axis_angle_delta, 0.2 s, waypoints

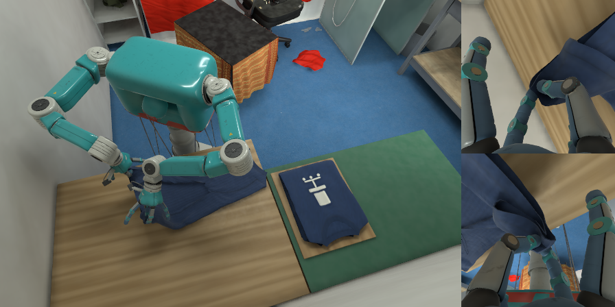R 399 5 182, -15 2 -99, -70 -70 9, 0, tips 0 -4 121, 75 0 122, 0 7 125, -76 0 122. L 557 171 181, 71 3 -71, -50 -68 -53, 0, tips 0 7 120, 75 0 122, 0 -5 125, -75 0 122. Base. Camera 712 546 1132, -48 -17 -86, -33 94 0

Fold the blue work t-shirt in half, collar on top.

right position: -1.4 0.6 0.0; rotation: -0.01 0.06 1.00 1.1; thumb: 0.0 2.7 -2.4; index: 0.0 0.0 0.0; middle: 0.0 -4.2 -4.9; ring: 0.0 0.0 0.0
left position: -1.7 0.9 0.0; rotation: 0.02 0.03 1.00 1.2; thumb: 0.0 -2.5 -2.1; index: 0.0 0.0 0.0; middle: 0.0 4.1 -4.9; ring: 0.0 0.0 0.0
base: 1.2 0.1 -0.8
